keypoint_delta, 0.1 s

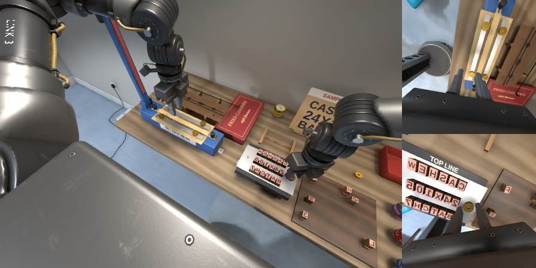R 315 530 227, 0 100 0, 100 0 9, 29. L -88 411 422, 0 100 0, 53 0 85, 27. Base. Camera 620, 0 80 60, 100 0 0

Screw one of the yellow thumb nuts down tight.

R500504500509501474490501524 L500500500 B500500500
